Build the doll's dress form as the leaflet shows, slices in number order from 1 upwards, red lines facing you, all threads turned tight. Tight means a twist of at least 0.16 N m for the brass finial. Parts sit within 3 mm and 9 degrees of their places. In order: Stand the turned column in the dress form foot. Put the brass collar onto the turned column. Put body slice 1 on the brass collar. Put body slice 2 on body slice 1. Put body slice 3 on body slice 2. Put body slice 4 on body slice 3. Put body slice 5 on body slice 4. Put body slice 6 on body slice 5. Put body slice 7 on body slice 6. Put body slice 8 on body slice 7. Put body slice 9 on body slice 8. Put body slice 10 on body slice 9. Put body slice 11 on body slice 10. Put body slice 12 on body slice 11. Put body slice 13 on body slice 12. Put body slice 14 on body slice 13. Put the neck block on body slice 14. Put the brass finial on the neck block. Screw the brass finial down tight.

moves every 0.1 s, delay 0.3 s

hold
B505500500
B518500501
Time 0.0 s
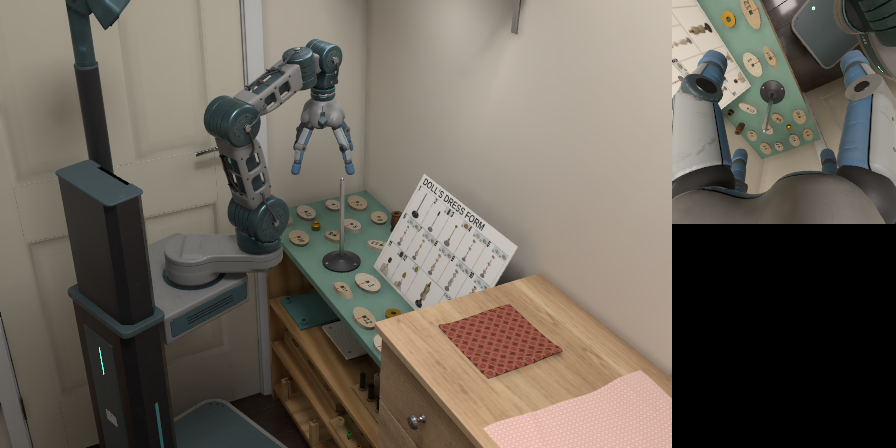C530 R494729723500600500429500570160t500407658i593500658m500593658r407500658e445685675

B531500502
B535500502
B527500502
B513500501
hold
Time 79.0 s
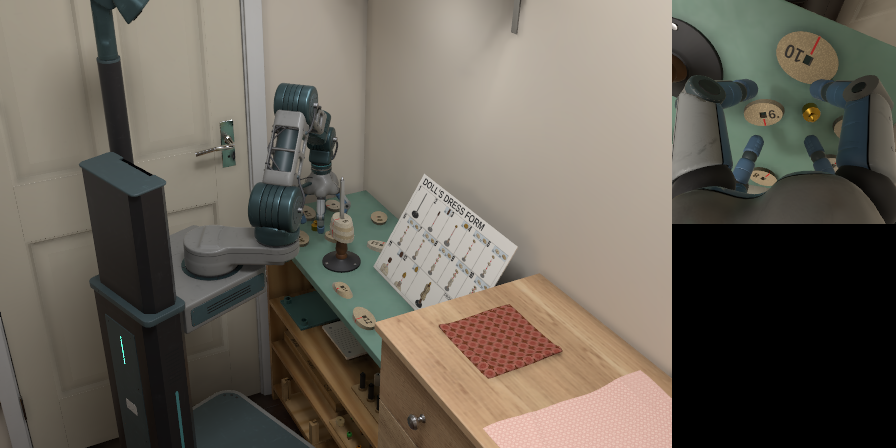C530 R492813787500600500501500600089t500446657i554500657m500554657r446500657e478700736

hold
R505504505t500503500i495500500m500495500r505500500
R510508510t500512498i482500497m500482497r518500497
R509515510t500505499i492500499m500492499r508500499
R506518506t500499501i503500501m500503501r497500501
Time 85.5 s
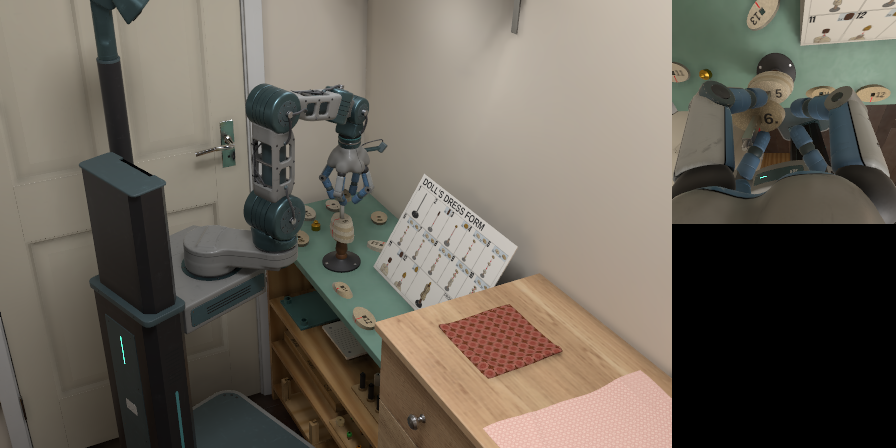C530 R510772744497600506461504408045t500460657i524500653m500524652r460500657e467683689

R500520500r517501494
R500518499503500501500r518501494
R500515500504500502500r518501494
R500512499504500501500r517501494
R500509500503500500500r517501494
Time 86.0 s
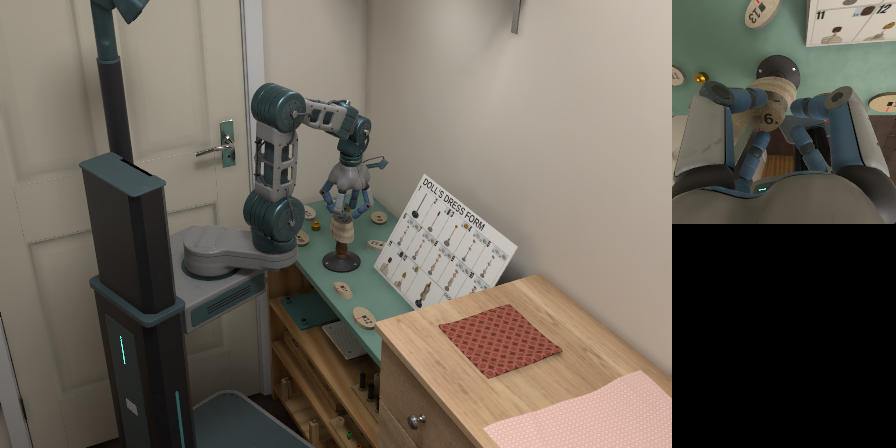C530 R510782744495599510461507408045t500460657i524500653m500524652r460500657e470683691

R500506501501500500500r517501494
Rr518501495
R500501500r517501495
Rr517501495
Rr518501495
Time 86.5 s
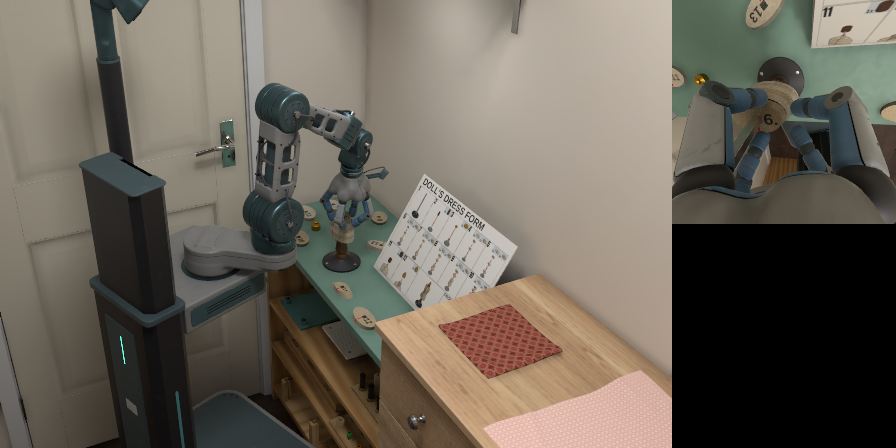C530 R510787744494599515461512409045t500460657i524500653m500524652r460500657e472683691

Rt500505499r509501498
Rt500501500r500500499
Rt500498500i502500500m500502500r498500500
Rt500496500i505500501m500505501r496500500
R500496501t500489500i518500502m500517503r490500500
R500487501t500487500i521500503m500520504r487500500
R502478507500495500500t500493500i518500503m500518503r493500500
R506472517500486498500t500499500i511500502m500512502r500500501
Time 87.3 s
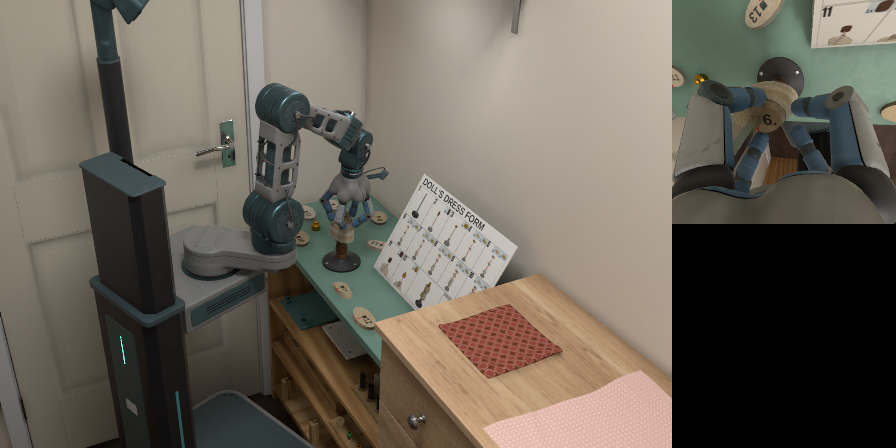C530 R510787744493599515461512409052t500456657i527500654m500528653r456500657e471683691

R509474530499475496500t500502500i506500501
R510479542498465494500i504500501m500504501
R509487548497459493500r501500500
R507495549497456493500
R503501547497455494500e516509539
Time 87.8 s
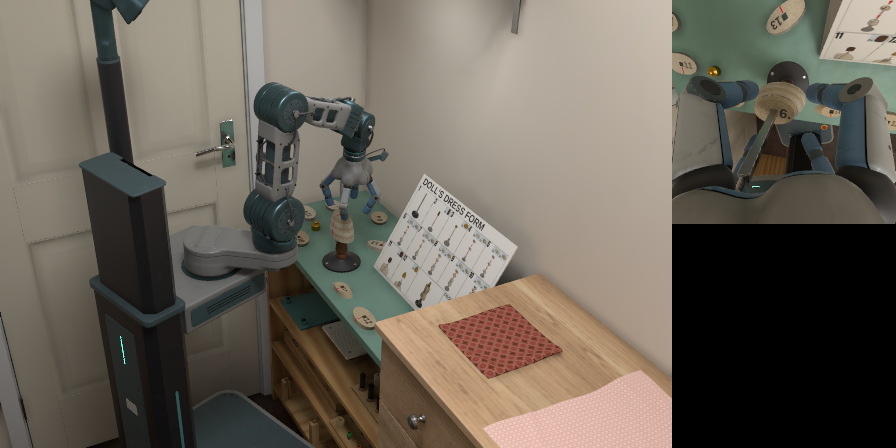C530 R512775752494599513486512402082t500448657i549500657m500549657r449500658e473684696

R501505544497454494500e513511538
R499509540497454495500
R496512539497454496500
R495514538498454497500
R494516536499454498500
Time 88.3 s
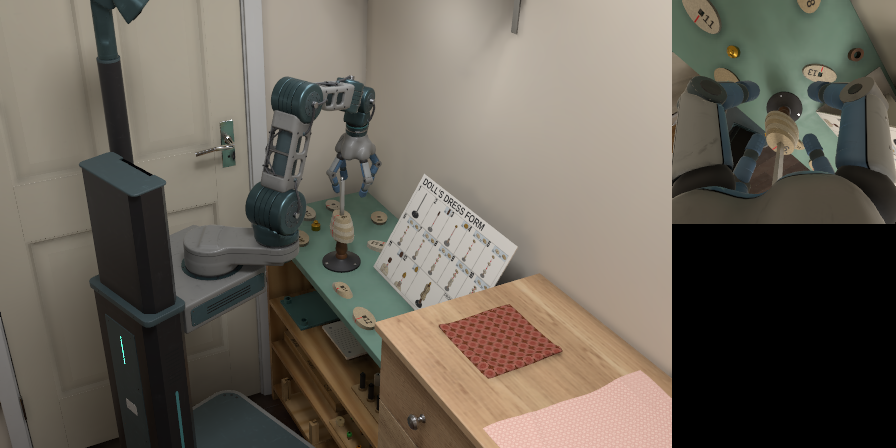C530 R515774776498600504562504422083t500449657i550500658m500551657r449500658e480689717

R493518534500454499500
R491521534500454499500
R490523533501454500500
R489525532501454500500
R488528532501454500500e501521529
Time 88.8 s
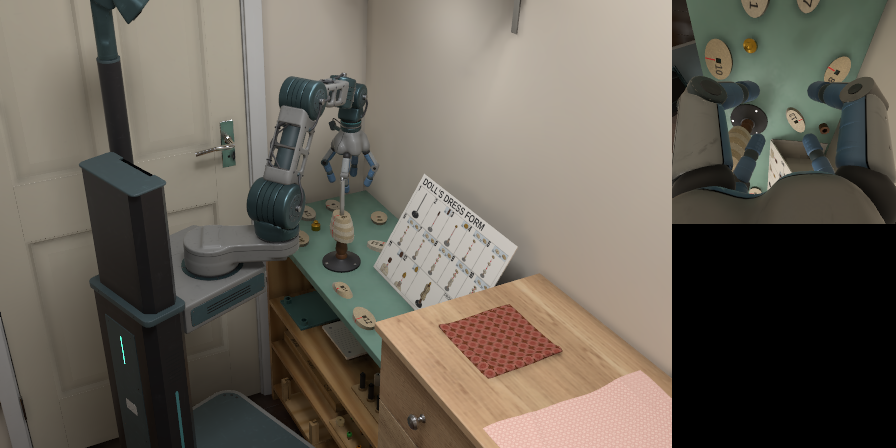C530 R512782795500600500600500494083t500449657i550500658m500551657r449500658e482696735

R486532532500454499500e498524529
R484536531500455499500
R483540529501459500500
R486539523501469500500
R491533514501481500500
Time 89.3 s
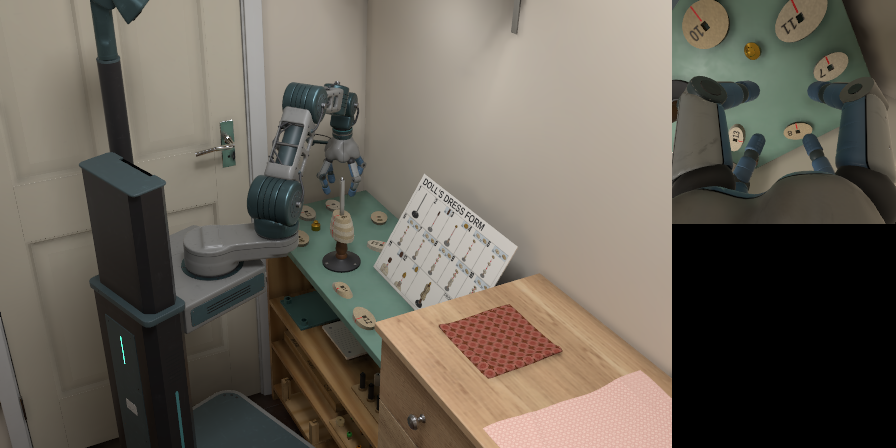C530 R505797812500600499572501570083t500449657i550500658m500551657r449500658e482707751

R495522507501492500500
R498510502501498500500
hold
hold
hold
